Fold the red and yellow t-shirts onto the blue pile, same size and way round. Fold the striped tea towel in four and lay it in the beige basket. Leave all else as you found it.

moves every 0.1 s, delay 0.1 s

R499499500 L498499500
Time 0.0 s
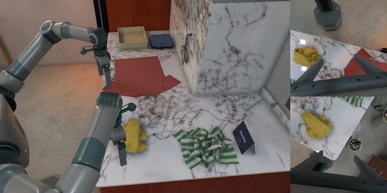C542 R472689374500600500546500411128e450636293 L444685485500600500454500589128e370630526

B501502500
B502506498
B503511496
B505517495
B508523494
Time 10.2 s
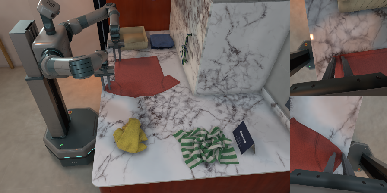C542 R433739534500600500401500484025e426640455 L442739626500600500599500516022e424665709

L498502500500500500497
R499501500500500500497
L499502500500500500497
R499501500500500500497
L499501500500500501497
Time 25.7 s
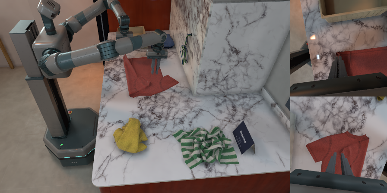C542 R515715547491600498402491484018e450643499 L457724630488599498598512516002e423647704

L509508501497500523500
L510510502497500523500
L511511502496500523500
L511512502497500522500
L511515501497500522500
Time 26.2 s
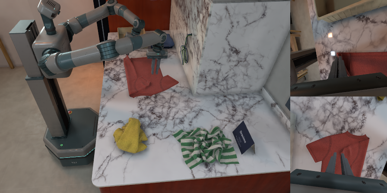C542 R515715547491600498402491484018e450642499 L462728631454589492588546514002e433659695

L511517501497501522500e525535462
L510516501497501519500
L508513501498500515500
L504508500
hold
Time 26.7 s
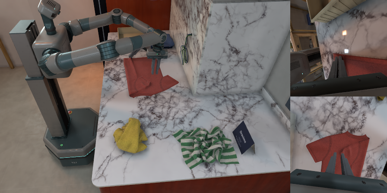C542 R515715547491600498402491484018e450642499 L467735632431572489571570511002e441672682

hold
L499499500500500500500
L499499500
hold
L499498500500500500514
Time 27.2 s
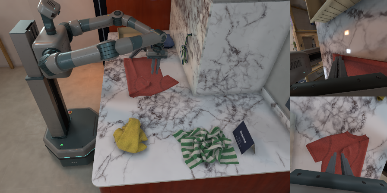C542 R515715547491600498402491484018e450643499 L467736632430571489570571511002e441672682

L501497501
L504494501
L507492502
L511489501500500498500
L515486501501500494500
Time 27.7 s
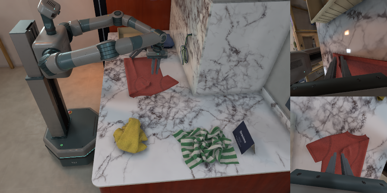C542 R515715547491600498402491484018e450643499 L469734632430571489570571511016e442672680

L518482499502500489500
L521479497503500484500
L522479495503500481500e495471499
L523482494503500479500e494471501
L522485494503500478500e494473503
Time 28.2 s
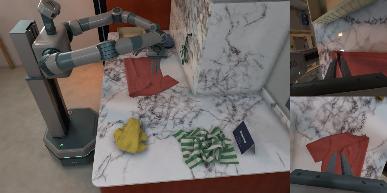C542 R515715547491600498402491484018e450643499 L478726631445583491582556513016e440661680

L521487493503500478500e493477505
L520488492503500478500e492477505
L520489490503500478500
L519490489503500478500
L519492489503500478500
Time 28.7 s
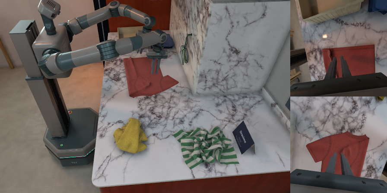C542 R515715547491600498402491484018e450643499 L488722628474597496595526516016e436650683

L516494489503500480500
L513496491502500484500
L508497493501500489500
hold
L501499499
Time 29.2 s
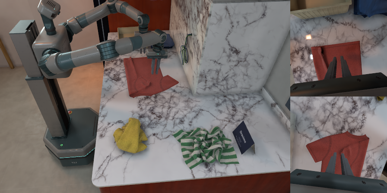C542 R515715547491600498402491484018e450643499 L494720624499600500599501516016e434646684

hold
hold
hold
B501501500
B507507499
B518517498
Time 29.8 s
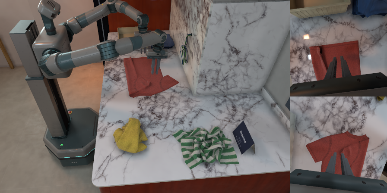C542 R515715547491600498402491484018e451643500 L494720624500600500599500516016e435646685

B528526497
B532530497
B529528498
B520520498
B509508499
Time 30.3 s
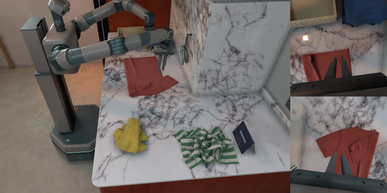C542 R529716562490600498402490485018e463643514 L509721639499600499599501515016e449646699

hold
hold
hold
L502502503500500500500
hold
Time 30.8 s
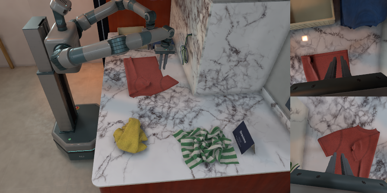C542 R528714560491600499402491485018e464643514 L509719637500600500599500515016e449646699

hold
hold
hold
hold
hold
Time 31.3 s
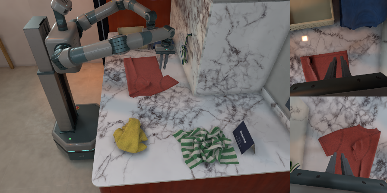C542 R529715561491600498402491485018e464643514 L509719638500600500599500515016e449646699

L499500500
R499499500500500500510 L499499500500500500512
R503502498 L500500500
R511506495502500499500 L502503501
R523514490503500499500 L506508501
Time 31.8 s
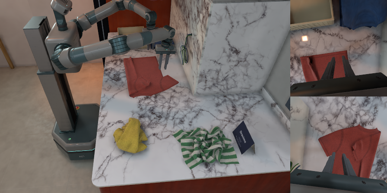C542 R529715561491600499402491485028e464644514 L509720638500600500599500515028e450646699

R533520487505500498500 L509513502
R537524485505500498500 L510515502
R536524486506500497500 L510517502
R531523488506500497500 L508516501
R526522490506500496500 L506516501500499499500
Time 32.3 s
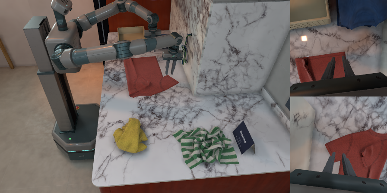C542 R544724556493600506401494484028e469656519 L513726639499600500599501515028e452651698

R520521492506501496500 L505516501
R514520494506501496500 L503517501
R508519497505500497500 L502517501e505511496
R503518499 L500517501e504509497
R500515501 L499515501
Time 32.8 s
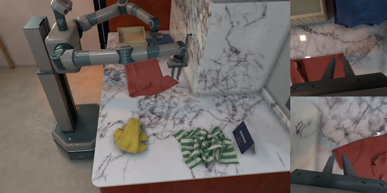C542 R552733553497599515401499484028e471664519 L516734639500600500599500516028e453655697

R499511503 L499512500
R498507503 L499507501
L499503500
hold
hold
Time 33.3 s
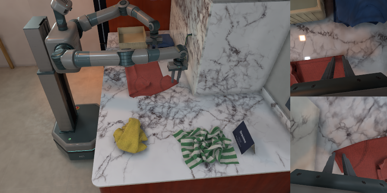C542 R552738554498599515401500484028e471666519 L516738639500600500599500516028e454657697

L499499500
hold
hold
R497499501 L499499501
hold
hold
R498498500
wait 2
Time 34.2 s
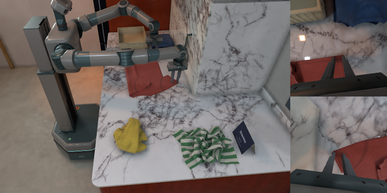C542 R552738554498599515401500484028e471666518 L516738639500600500599500516028e454657697

hold
R498501500 L499501500
R498503500 L499503500
R498504500 L499504500
R498504500 L499504500
L499503500
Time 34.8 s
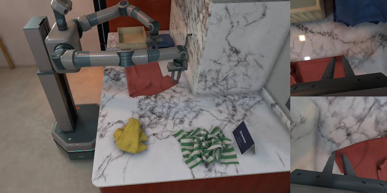C542 R552739554498599515401500484028e471666518 L516739639500600500599500516028e454658697

hold
hold
hold
R498500500500500500495 L499501500500500500495
hold
R498500500500500500495 L499501500500500500495
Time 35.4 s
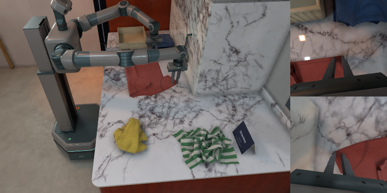C542 R552739554498599515401500484023e471666519 L516739639500600500599500516023e454658697

hold
R499500501500500500495 L499501500500500500495
hold
R498500501500500500496 L499501501500500500496
R498500500
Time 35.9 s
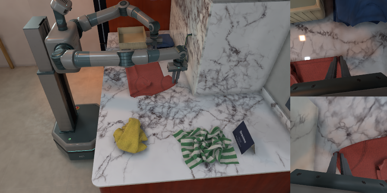C542 R552739554497599515401500484008e471667519 L516739639500600500599500516009e454658697

R498500500500500500497 L499501501500500500497
hold
R498500500500500500497 L499501500500500500497
hold
hold
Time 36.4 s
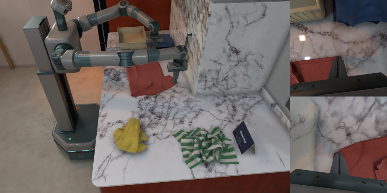C542 R552739554497599515401500484002e471667519 L516739639500600500599500516002e454658697

R499500500500500499505 L499501500500500500505
hold
hold
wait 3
R498494500500500499490 L499499500500500498490
R497486500 L498496500500500496500
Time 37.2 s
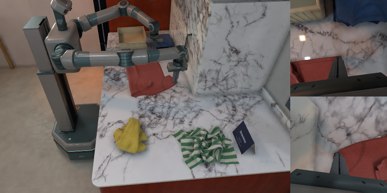C542 R552739554498599515401500484002e471666518 L516739639500600500599500516002e454658697

R494475499500501497500 L498492500501500494500
R491467499499501496500 L496488501501500492500
R487463498499501495500 L495485500501500491500
R484464498499500496500e489473483 L494485499501500491500
R481466497499500496500e486473480 L493488500501500491500e493486506
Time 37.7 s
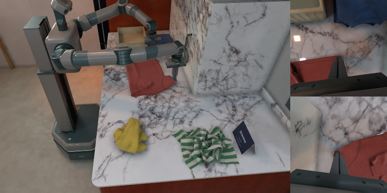C542 R549728553503599514401505485002e467656510 L515736639510599502598490516002e451653701

R478468497499500496500e484473478 L491489499501500491500
R474471497499500496500 L490490499502500491500
R470473496499500496500 L489489498501500491500
R468475496500500496500 L488491499501500491500
R467478496500501496500 L488492499501500491500
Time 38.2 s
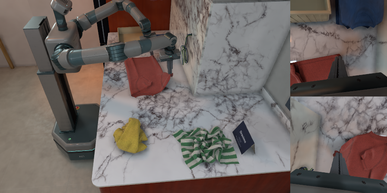C542 R539715552510599512402512485002e458644497 L511731639524597504596476515002e447647705

R466481496499501497500 L487493499502500492500
R464484495499500497500 L487494498502500492500
R463488494499500497500 L486495498501500492500
R462491494499500496500e477488475 L486496498501500491500
R461494495499500496500e478489477 L486497498501500491500
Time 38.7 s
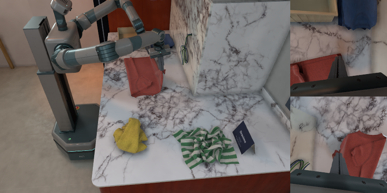C542 R524709549516598511403517485002e448637484 L506729638536593506592464515002e444643707

R461497495499500496500e478491478 L486498498501500491500
R461500495499500497500 L485500499501500492500
R461503495499501497500 L486500499501500492500
R462506495499501497500 L486501499502500491500e500496497
R463509496499500496500 L486501498502500491500
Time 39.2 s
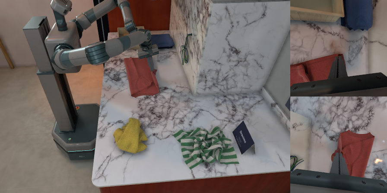C542 R508708547522597510404523486002e438634474 L501729637547588507587452514002e443641708

R464513495499500496500 L487503498502500491500
R465517495499500496500 L487505498501500491500
R468521496499500496500 L488507499501500491500
R471524497499500496500e492507488 L489507499501500490500
R474527497499500496500e495508490 L491508500502500490500
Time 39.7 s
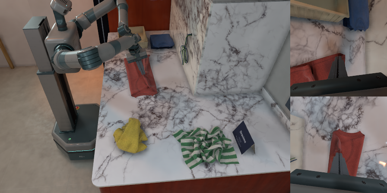C542 R494716545528596508406529485002e432637466 L495731636559580509579440513002e444642706

R477530498499500496500e500517490 L492509500502500490500
R482532498499501495500e505526490 L493510500502500490500
R487533499499501495500 L495510499501500490500
R491529499 L496509499501500491500
R494523500499500497500 L497507500501500493500
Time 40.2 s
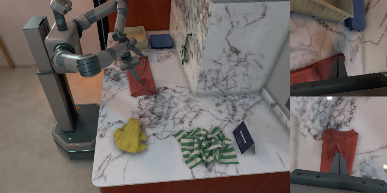C542 R486729543535593506408536486002e433645462 L493735636570570511570429511002e449647702

R496514500
R498506501
hold
hold
hold
hold
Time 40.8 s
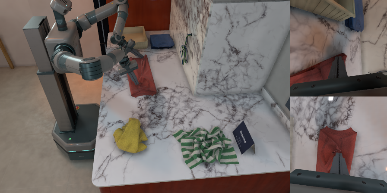C542 R485734543537593506408537485002e434647462 L492737636573567512566426510002e450649701

hold
R500499501
hold
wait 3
R497497500500500499516 L496498500500500500516
R494494500 L493495499
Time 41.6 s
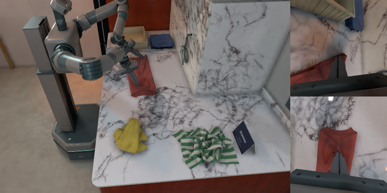C542 R485734543537593506408537485004e434647462 L492736636573567512566426510012e450649701

R491489500 L489491499e498492498
R490484500500500501500 L487488500500500501500e496489499
R491480500499500505500 L487482501499500507500e488479508
R493477500499500509500 L488477502498500514500e480472516
R494474501498500512500 L490473504497500519500e474469523
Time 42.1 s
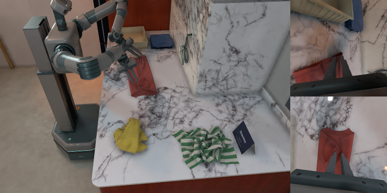C542 R482728543533594505407534485018e431644462 L488731635569572511571431511018e446642702

R495472502498499513500 L492471505496500522500e472471524
R495472504497494512500 L496471506496500523500
R496473507496488509500 L500472507496500523500
R496475513496483507500 L504474509496500523500
R496476520496481506500e512483522 L508476511496500523500
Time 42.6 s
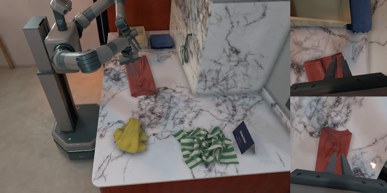C542 R480717545517598503405518473018e433637466 L487719638541591507590458514018e436632711

R495477528495480505500 L513477514496500523500
R495478532495480505500 L516479516496500522500
R496481530496483504500 L515482514496500518500
R497486525498487504500 L512486511497500514500
R498491515499493502500 L507492507
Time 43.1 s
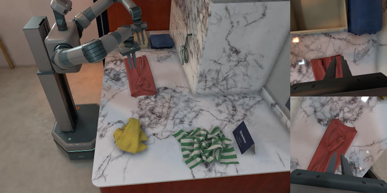C542 R479708557510600501415509448018e439630478 L493711644512599502598488516018e437635713

L503496503500500504500
R498498502500499500500 L500498501500500501500
hold
L499499500
hold
L499499501
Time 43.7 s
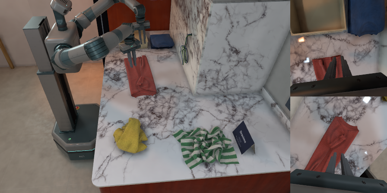C542 R479707558509600501416508446018e440630480 L494710645508600501598492516018e438636712

R499499501 L499499502 B500499500
R499499503 L499499503 B500498500
R499499504 L499499504 B499496500
R500500506 L499499505 B499495500
R499499507 L499499507e498499502 B499494500
R499499508 L499499508 B499492500
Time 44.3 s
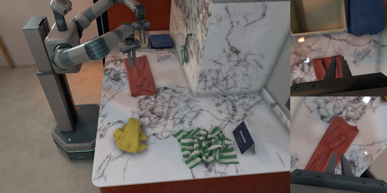C542 R479707558509600501416508446018e441629479 L494710645509600501598491516018e437636711

R499499510 L500499510 B499491500
R499499511e506495512 L500499511 B499491500
R500499513 L500499513 B499490500
R500499515 L499500515 B499488500
R500499515 L499500515 B499487500
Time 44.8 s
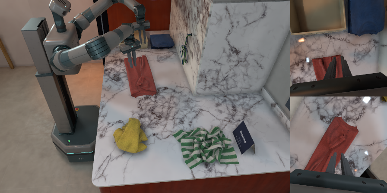C542 R479707558509600501416508446018e443627478 L494710644509600501598491516018e434636709

R500500515 L500499516 B498487500
R500499517 L500499517 B498486500
R499499519 L499499519 B498485500
R499499519 L500499519 B498485500
R500500519 L500499519 B498485500
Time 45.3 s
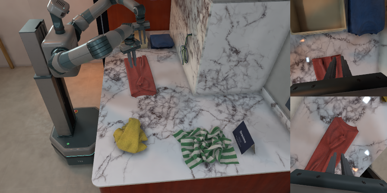C542 R479707557509600501416508446018e446626477 L494710644509600501598491516018e431638706

R500499520 L500499520 B498484500
R500499520e508496521 L500499520 B498483500
R500499520e507496521 L500499520e493502509 B498483500
R500499520 L500498520 B498483500
R500499520 L500498521 B498483500
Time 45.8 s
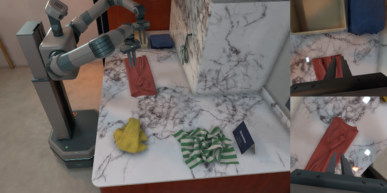C542 R479707557509600501416508446018e448624477 L494710644508600501598491516018e427639702

R500499521 L500499520 B498483500
R500499520 L500500520 B498484500
R500499520 L500500520 B498484500
R500499520 L500499520 B499484500
R499499519 L500498519 B499484500
